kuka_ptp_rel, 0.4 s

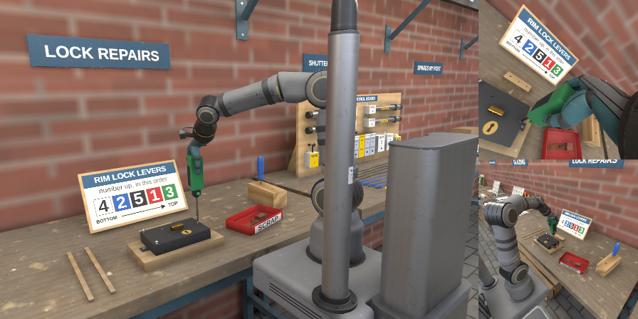R joints -13 0 20 105 -32 50 60, 455 186 1122, 1 3 -100, 98 -19 1, 36, tips 13 14 104, 20 62 105, 6 62 105. Torso joints 573. Base. Camera -431 655 1352, 79 -57 -20, -59 -81 -3

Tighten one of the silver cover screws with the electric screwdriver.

PTP_REL {A1 -0.01, A2 0.14, A3 0.00, A4 0.00, A5 -0.06, A6 0.02, A7 0.27}
GRIP(20.8)
